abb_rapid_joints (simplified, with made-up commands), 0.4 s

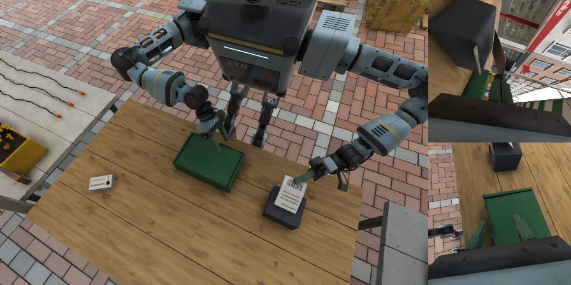R joints 110 31 -95 123 -120 52 9, 427 27 126, 25 57 -78, 96 -6 26, 56. L joints 27 90 -43 119 58 31 -78, 454 331 127, 75 -65 -8, 10 0 99, 0. Torso joints 416. Base. Camera 768 209 828, -41 -26 -87, -44 89 -6
T_ROB_R: MoveAbsJ [109.7,31.4,-95.5,123.3,-119.5,51.6,9.2], v10, fine, tool0;
T_ROB_R: g_MoveTo 56.3;
T_ROB_L: MoveAbsJ [26.9,90.5,-42.5,118.5,57.7,31.3,-78.1], v10, fine, tool0;
T_ROB_L: g_MoveTo 0.3;
Set_torso [416.5];
Set_base [0.0,0.0,0.0];

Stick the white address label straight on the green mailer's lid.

T_ROB_R: MoveAbsJ [110.7,33.2,-91.7,118.4,-114.4,52.2,17.2], v150, fine, tool0;
T_ROB_L: MoveAbsJ [27.6,82.2,-38.8,129.0,81.9,18.7,-107.4], v200, fine, tool0;
T_ROB_L: g_MoveTo 0.0;
Set_torso [417.7];
